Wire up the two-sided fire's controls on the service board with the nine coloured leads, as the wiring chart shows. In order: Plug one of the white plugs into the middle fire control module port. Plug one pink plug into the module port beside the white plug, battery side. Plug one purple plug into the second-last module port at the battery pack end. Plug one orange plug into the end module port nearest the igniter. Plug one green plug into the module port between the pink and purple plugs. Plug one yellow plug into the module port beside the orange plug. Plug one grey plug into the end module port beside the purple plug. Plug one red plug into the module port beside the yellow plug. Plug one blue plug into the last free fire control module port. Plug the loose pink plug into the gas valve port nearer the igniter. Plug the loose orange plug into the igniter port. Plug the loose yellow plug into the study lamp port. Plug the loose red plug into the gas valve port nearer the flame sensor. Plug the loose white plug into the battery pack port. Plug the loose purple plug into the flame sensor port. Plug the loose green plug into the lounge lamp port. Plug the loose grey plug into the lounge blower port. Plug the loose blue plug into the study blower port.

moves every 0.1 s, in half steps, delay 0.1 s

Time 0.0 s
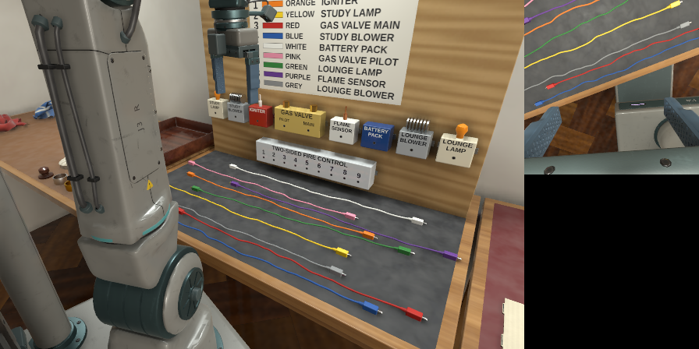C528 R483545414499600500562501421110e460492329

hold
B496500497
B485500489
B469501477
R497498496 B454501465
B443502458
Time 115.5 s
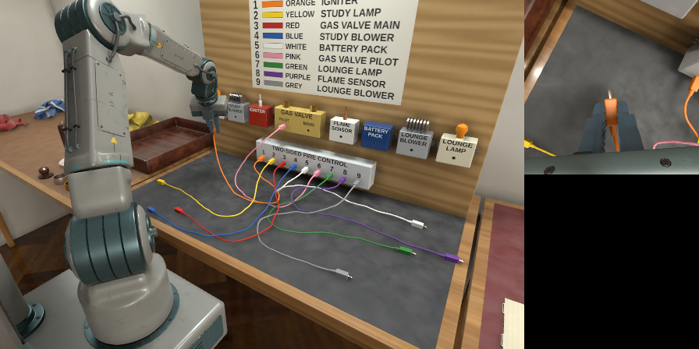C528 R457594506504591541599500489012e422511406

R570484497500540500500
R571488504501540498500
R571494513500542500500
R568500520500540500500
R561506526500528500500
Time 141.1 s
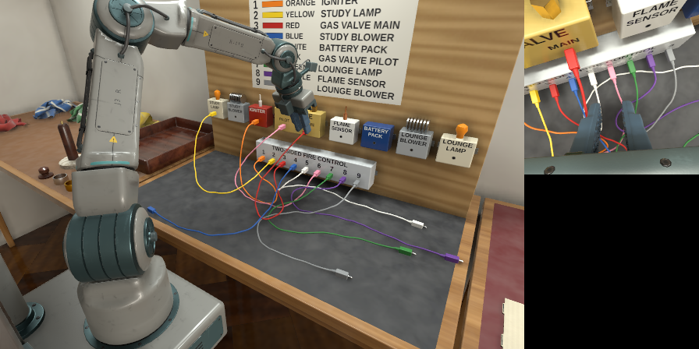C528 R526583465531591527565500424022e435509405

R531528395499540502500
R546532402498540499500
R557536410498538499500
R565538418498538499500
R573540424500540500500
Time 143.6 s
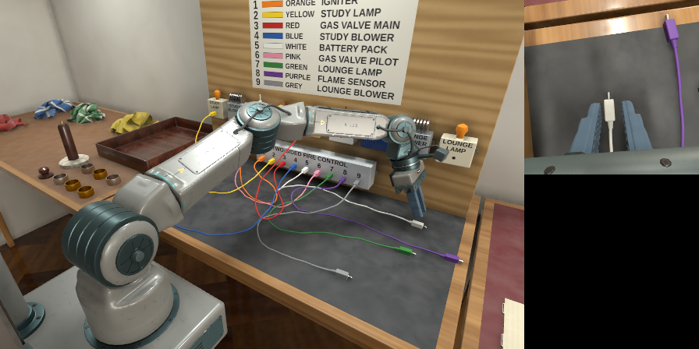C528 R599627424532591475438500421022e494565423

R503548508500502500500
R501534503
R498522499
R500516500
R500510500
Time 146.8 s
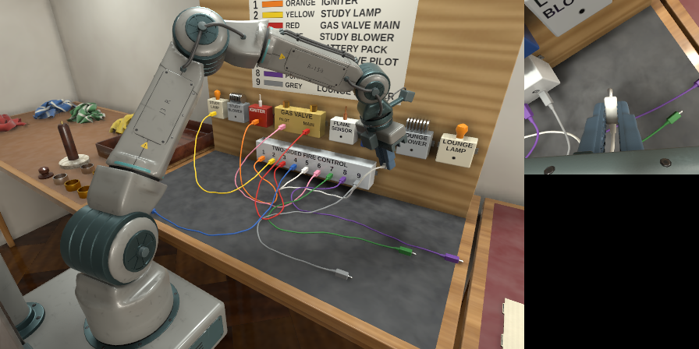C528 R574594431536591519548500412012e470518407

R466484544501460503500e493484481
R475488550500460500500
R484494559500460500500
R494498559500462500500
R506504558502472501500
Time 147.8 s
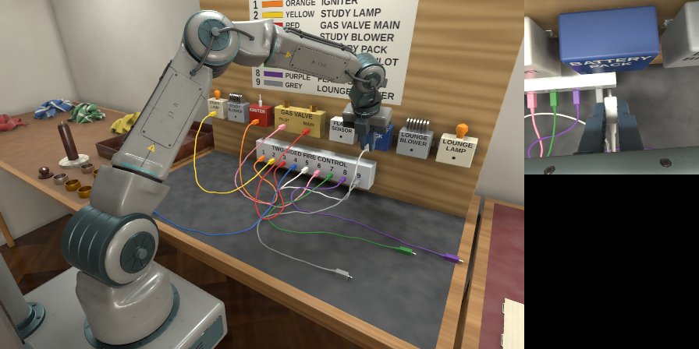C528 R569592453523591533582500443012e474520406

hold
R510500507
R519498516
R521500521
R518500519
R514500518
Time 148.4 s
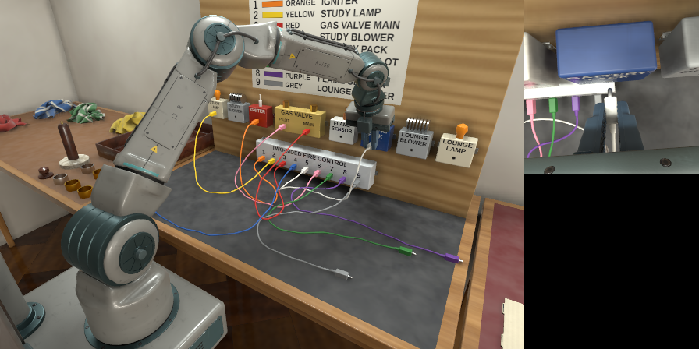C528 R571592455523592533582500443012e476522407

R513500519
R516498523
R520500527
R519500526
hold
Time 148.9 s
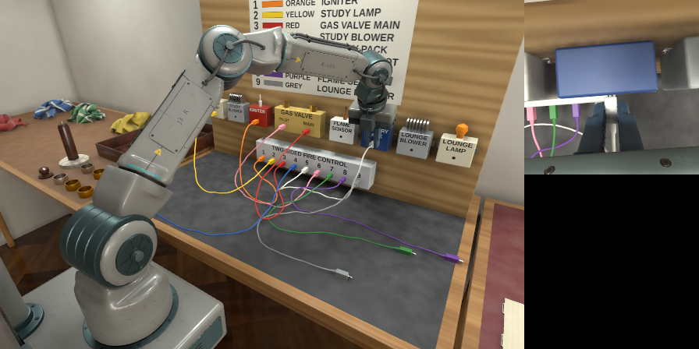C528 R573592458521593531582500443012e480527409

R516500518
hold
hold
R507500508
R501500498
R497500496
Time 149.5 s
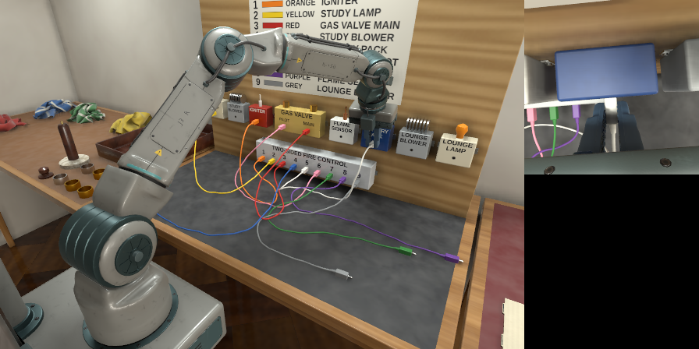C528 R573592458521592532582501443012e480526409

hold
hold
R498498499500500500510
hold
hold
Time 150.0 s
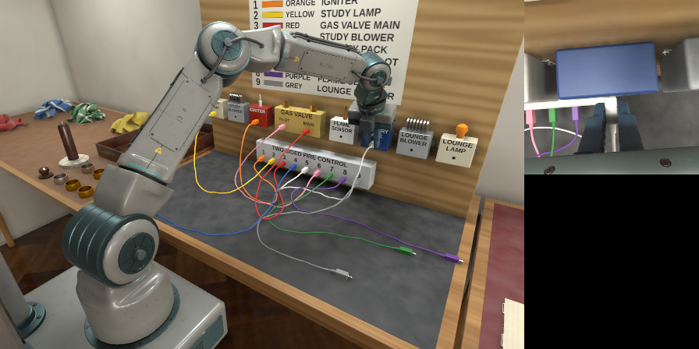C528 R573592458524591533582500443012e479524408

hold
hold
hold
hold
hold
R491476481500504500500e484486497
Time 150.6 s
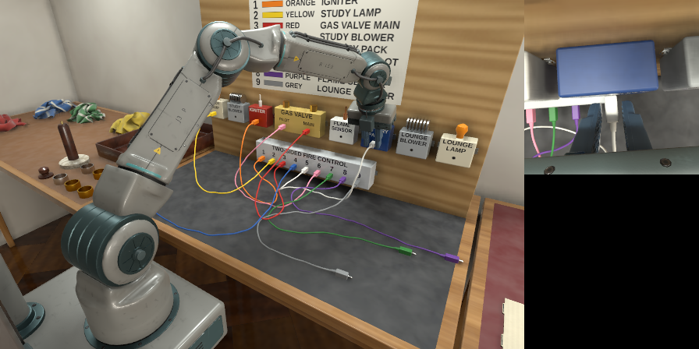C528 R573591458524591533582500443022e478524408

R482456458500510500500
R473450435500524500500
R472466418500534500500
R473486410500540500500
R476498405500542500500
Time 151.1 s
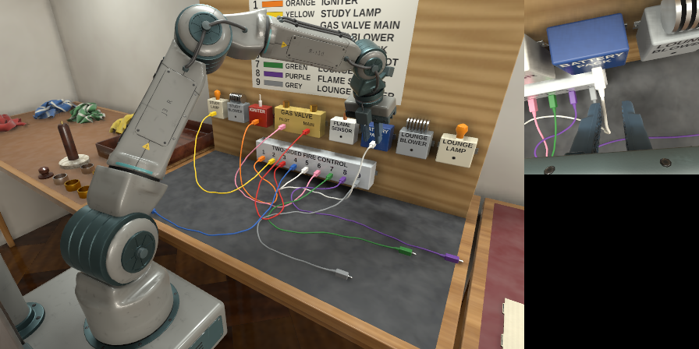C528 R569584447528591530573500431022e470516404

R481512403499542502500e459476488
R492520404499542502500
R508530407498542499500
R524536410498542499500
R538544418500542500500
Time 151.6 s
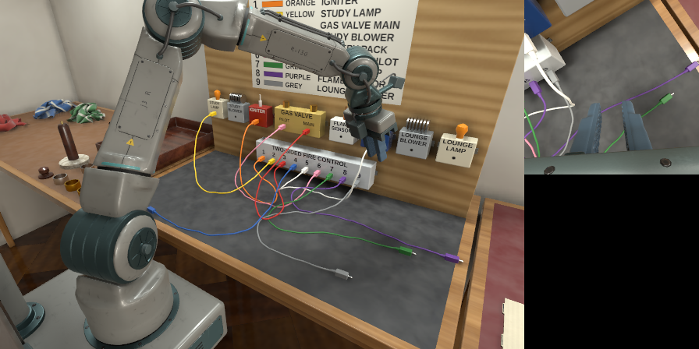C528 R566586423537591518543500410022e461510400

R550546426500542500500
R558548437500542500500
R564550444498542499500e558560540
R566556449500542500500e563570540
R566558453500542500500
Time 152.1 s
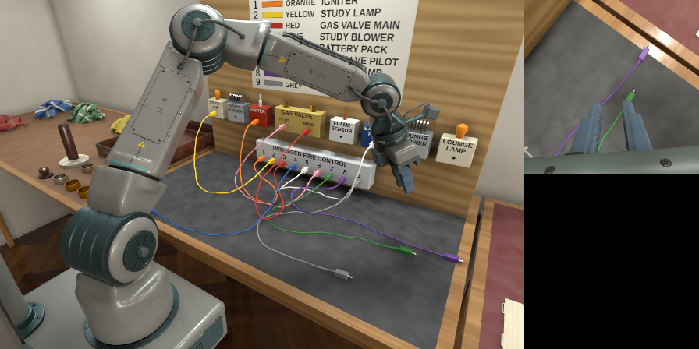C528 R579598405541591504508500400022e472519407

R564560457500542500500
R562564462498542499500
R559570468498542499500
R558572474501540498500
R551572480501538498500
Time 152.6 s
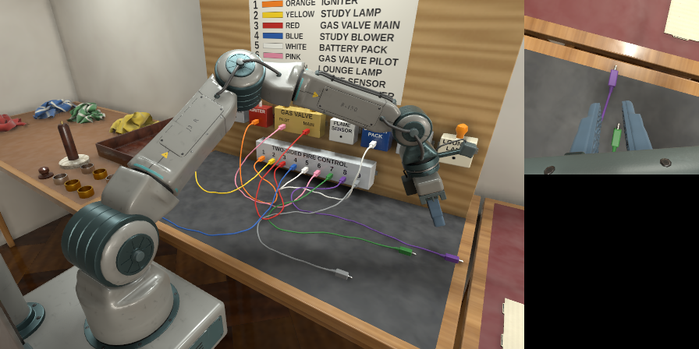C528 R595614395539591488471500404022e489539414

R543566487501534498500
R526542492500522500500
R511516496
hold
hold
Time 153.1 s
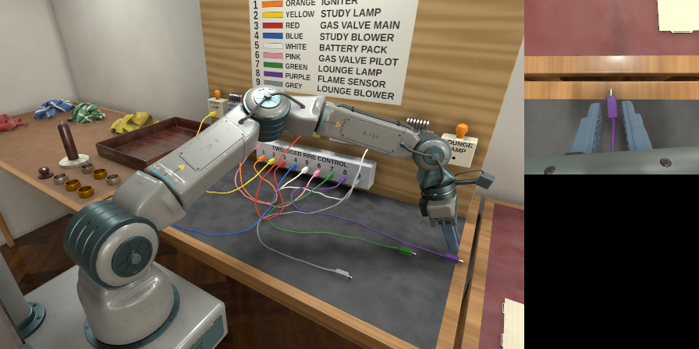C528 R604627391535592480450500414022e499555414

hold
R502520501
R504542502
R504548502e507532508
R502534501e503524508
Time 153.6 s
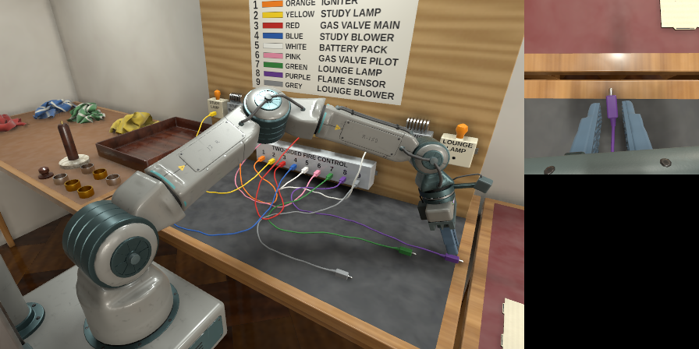C528 R604631392535592480450500413022e500557414

R498522499e502516505
R500518500e502508501
Re503504499
hold
hold
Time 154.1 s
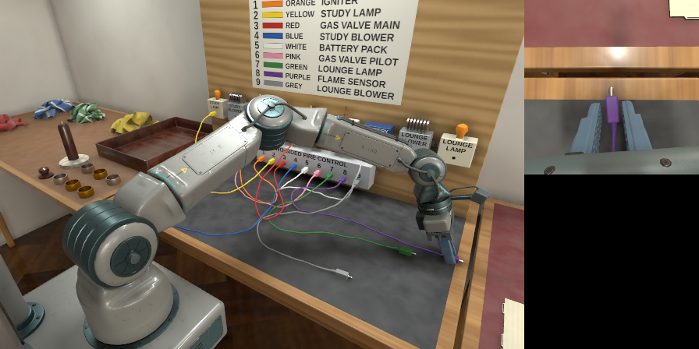C528 R605637392535591480450500413022e501560415

R500504500500500500478
hold
hold
hold
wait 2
R493478506497494501500
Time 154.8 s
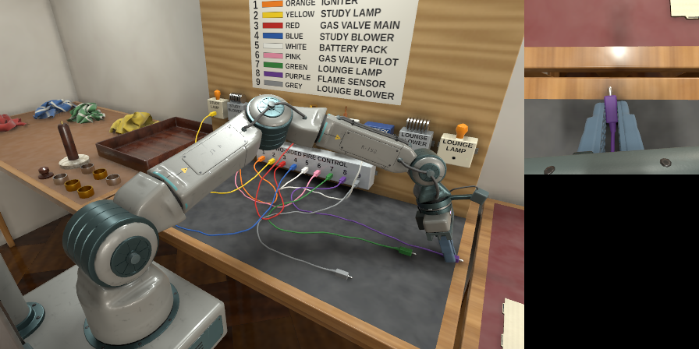C528 R605637392535591480450501413012e500560415

R486452516497488501500
R480424528500476500500
R474416537502466501500
R471416544502460501500
R465418552500460500500e452428495
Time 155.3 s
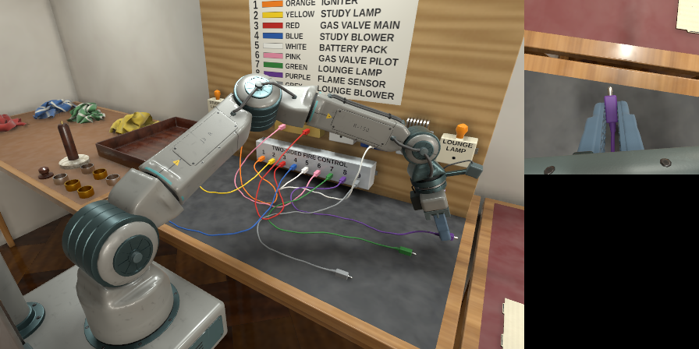C528 R600622398538591487467500406012e495549415

R461424555500460500500e449436496
R457430559500460500500
R452436561499460502500
R445444565499460502500
R440452567500460500500
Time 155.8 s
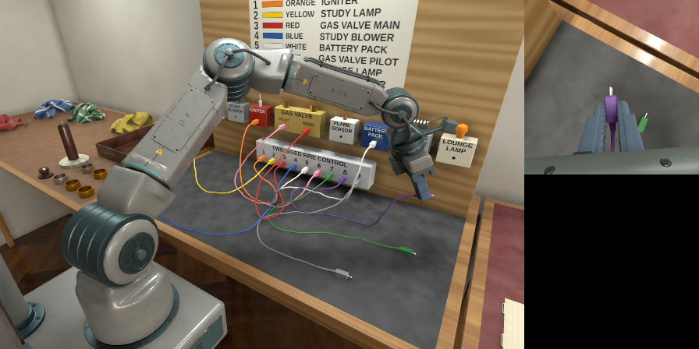C528 R589604412541591500502500400012e482532413

R437460565500460500500
R431466567500460500500
R429472568501460503500e448458484
R427476567501460503500e450462483
R427480567499460502500e454466481
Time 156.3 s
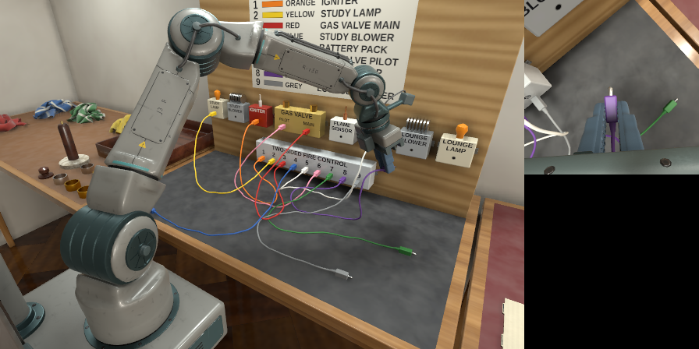C528 R572595429538591515536500407012e468519409

R428482570500458500500e459470479
R430484574500458500500
R435488578500460500500
R441492583500460500500
R451496587502462501500
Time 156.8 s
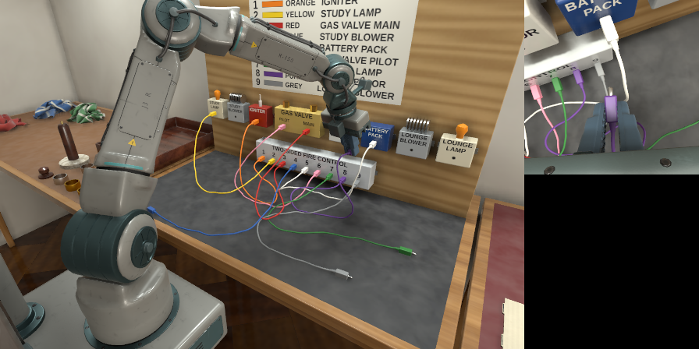C528 R554591447531591527566499425012e458512404

R464500587501464503500
R481504579499474502500
R494508565500486500500e508526530
R500506538
hold
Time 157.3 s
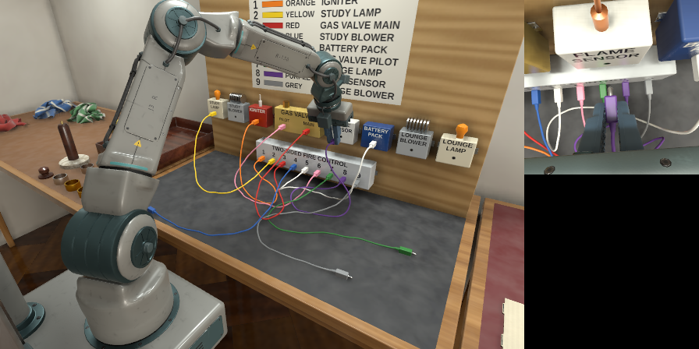C528 R548591466523592533582500442012e458515408

hold
hold
R500500500500498500500
hold
hold
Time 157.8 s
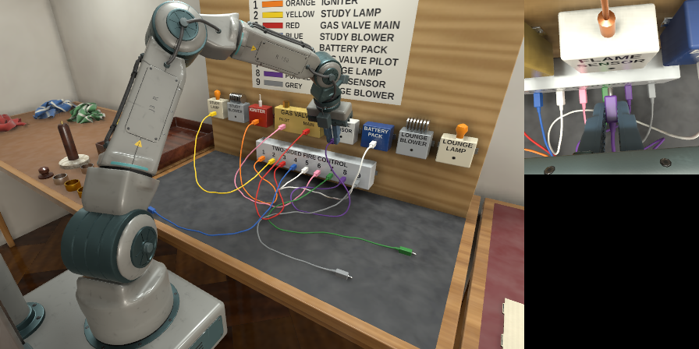C528 R548592467523591533582500443012e459515409

hold
R509500509
R518500517
R521500521
R518500519
R514498518
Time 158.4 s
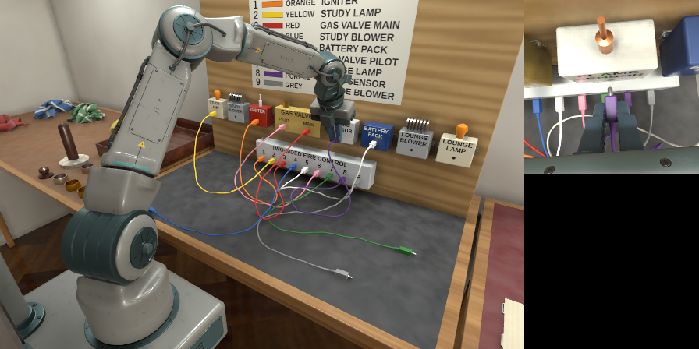C528 R550592470523591533582500443012e461518411

R514500518
R516500523
R517500525
R515500520
R515500520
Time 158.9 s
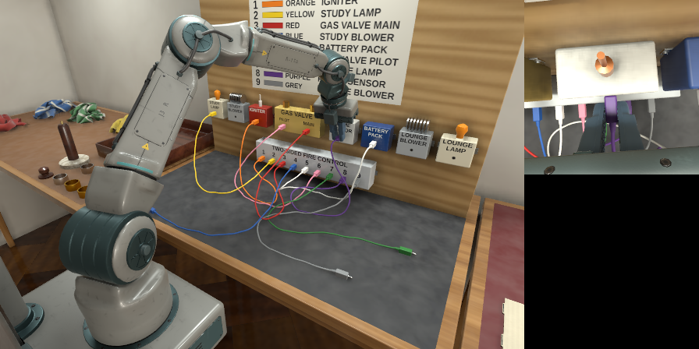C528 R553592472522592532582500443012e464522413

hold
hold
R507500510
R498500499
R497500496
hold
